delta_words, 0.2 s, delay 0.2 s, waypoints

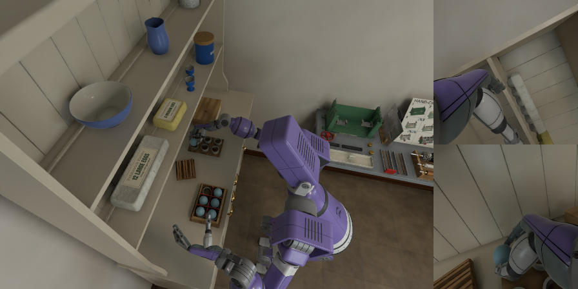R -138 1119 861, -50 59 -63, -79 0 62, 24, tips 14 18 125, 15 71 126, 7 44 68, -10 40 61. L -83 803 267, -32 -11 94, 94 -12 31, 96, tips 15 12 123, 21 -106 124, 4 -106 125, -13 -107 122. Base. Camera 1197, 0 80 60, 100 0 0

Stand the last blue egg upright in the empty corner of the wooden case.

R left 23 up 16 near 67 ccw 13 close 14t501508499i501492499m500500496r500500498 L down 1 tipaway 0 B500500500
